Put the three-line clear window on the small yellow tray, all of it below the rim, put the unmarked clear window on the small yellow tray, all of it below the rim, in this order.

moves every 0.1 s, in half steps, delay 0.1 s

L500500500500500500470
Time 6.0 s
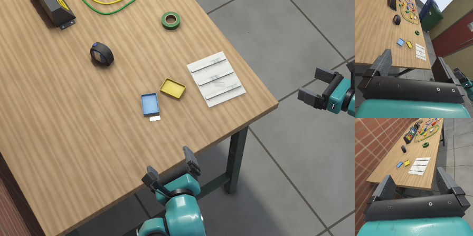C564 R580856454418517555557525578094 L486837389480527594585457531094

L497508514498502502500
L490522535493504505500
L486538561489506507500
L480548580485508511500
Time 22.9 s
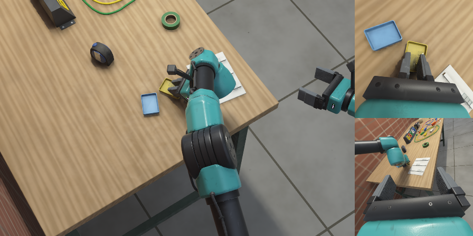C564 R580856454418517555557525578094 L486901476435569530541500591022

hold
hold
hold
hold
L500488500
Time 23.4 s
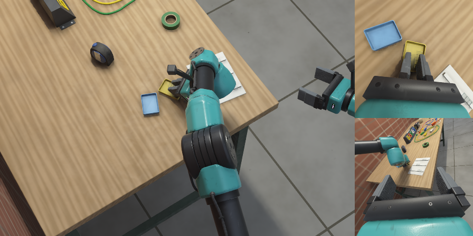C564 R580856454418517555557525578094 L487901476435569530541500591017

L502472498
L511450495
L523436490500500500540
L540426482500500500540
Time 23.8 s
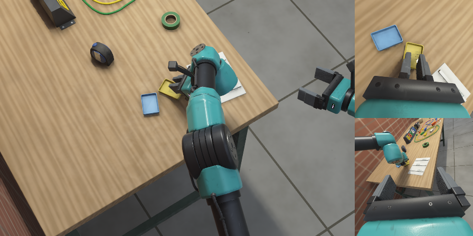C564 R580856454418517555557525578094 L488893475435569530541500591017

L551428477498500500540
L546440480498500500540
L532458485500500500540
L517478492500500500540
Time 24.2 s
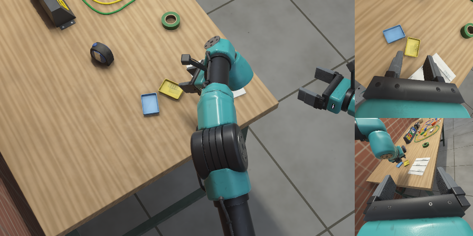C564 R580856454418517555557525578094 L498879471435570530542500591053

L506494497500500500536
hold
hold
hold
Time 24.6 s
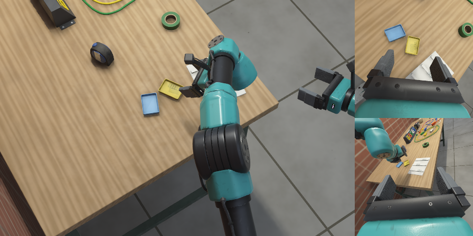C564 R580856454418517555557525578094 L499877470435570530542500591089

hold
hold
hold
hold
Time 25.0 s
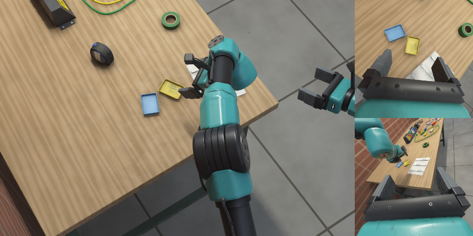C564 R580856454418517555557525578094 L499877470435570530542500591094

hold
hold
hold
hold
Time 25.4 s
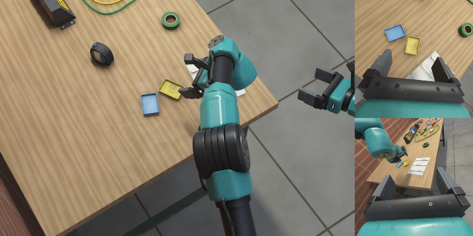C564 R580856454418517555557525578094 L499877470435570530542500591094

done
